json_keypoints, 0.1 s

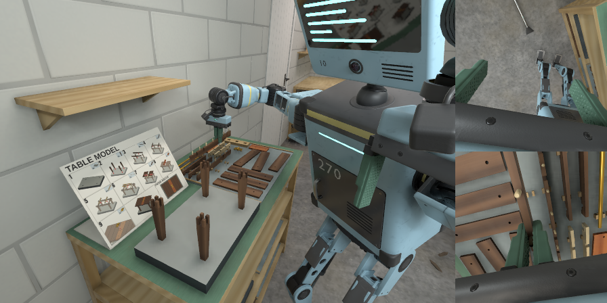R 277 -566 183, 0 -1 -100, 61 -79 1, 7. L 400 318 439, 0 0 -100, 0 -100 0, 110. Base. Camera 662 416 621, -37 -83 -43, -92 40 1
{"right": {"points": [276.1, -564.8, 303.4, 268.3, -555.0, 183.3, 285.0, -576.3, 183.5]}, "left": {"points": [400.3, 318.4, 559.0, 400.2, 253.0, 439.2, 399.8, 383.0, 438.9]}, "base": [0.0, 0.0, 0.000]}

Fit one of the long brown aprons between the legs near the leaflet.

{"right": {"points": [289.7, -519.7, 327.1, 284.0, -511.9, 207.1, 296.3, -527.7, 207.1]}, "left": {"points": [400.5, 318.4, 559.7, 400.5, 253.1, 439.9, 400.1, 383.1, 439.5]}}
